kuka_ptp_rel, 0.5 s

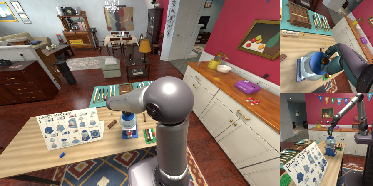R joints -30 17 4 112 -48 52 106, 467 144 282, -1 0 -100, 75 -67 -1, 29, tips 16 25 124, 24 69 125, 6 69 124, -10 43 56, -22 42 51. Torso joints 755. Base. Camera 24 139 853, 73 -15 -66, -20 -98 0

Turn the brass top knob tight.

PTP_REL {A1 14.86, A2 -4.78, A3 4.99, A4 6.01, A5 13.01, A6 -25.91, A7 -48.12}
GRIP(29.2)
SET_thumb({thumb_x -1.0, thumb_y -2.3, thumb_z 0.1})
SET_index({index_x 0.0, index_y -2.4, index_z 0.0})
SET_middle({middle_x 0.0, middle_y -1.5, middle_z 0.0})
SET_little({little_x -0.4, little_y 0.0, little_z 1.1})
